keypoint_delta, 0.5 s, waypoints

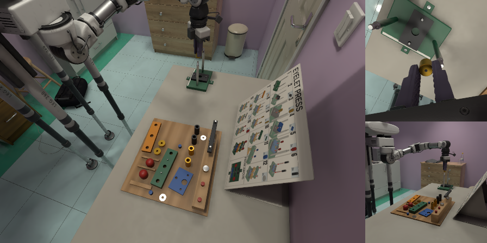R 50 445 717, 0 100 -1, 44 -1 -90, 18. Base. Camera 639, -4 81 59, 100 5 0

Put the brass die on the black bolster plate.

R516610529509500485493501519
